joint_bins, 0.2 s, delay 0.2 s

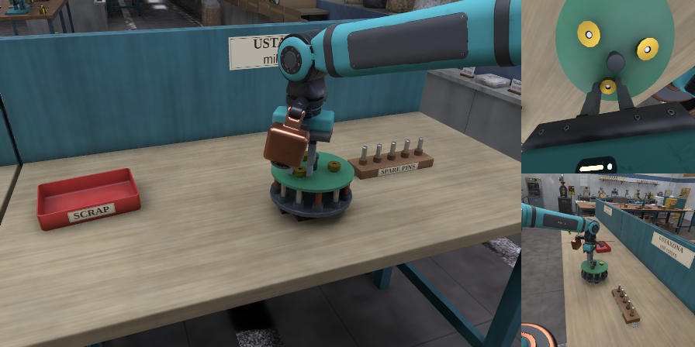R joints 8 -4 109 0 75 -121, 599 -73 914, 0 1 -100, -92 -38 0, 27. Base. Camera 225 545 1294, 53 -70 -48, -79 -61 0

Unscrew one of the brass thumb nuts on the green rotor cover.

128 129 127 129 129 101 0 128 128 128
